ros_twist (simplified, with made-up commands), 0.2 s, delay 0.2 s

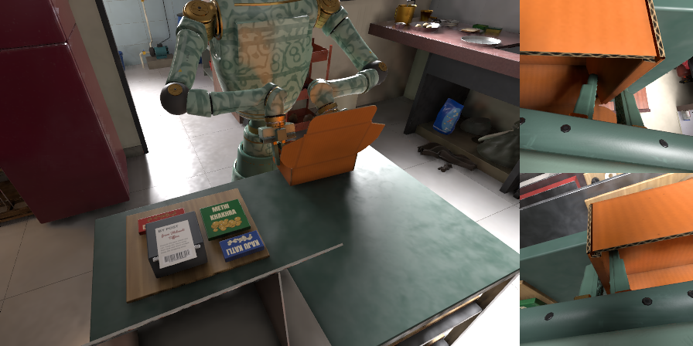R 416 -111 855, 35 -2 -94, 5 100 0, 9. L 467 107 879, 68 13 -72, 5 97 22, 24. Base. Camera 1115 -472 1412, -73 30 -61, 39 92 -2

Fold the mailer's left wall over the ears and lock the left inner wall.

right_twist: {linear: {x: 0.000, y: 0.000, z: 0.000}, angular: {x: 0.00, y: 0.00, z: 0.00}}
right_gripper: {position: 0.000}
left_twist: {linear: {x: 0.001, y: -0.005, z: -0.002}, angular: {x: -0.46, y: -0.01, z: 0.03}}
left_gripper: {position: 0.000}
cmd_vel: {linear: {x: 0.000, y: 0.000}, angular: {z: 0.00}}
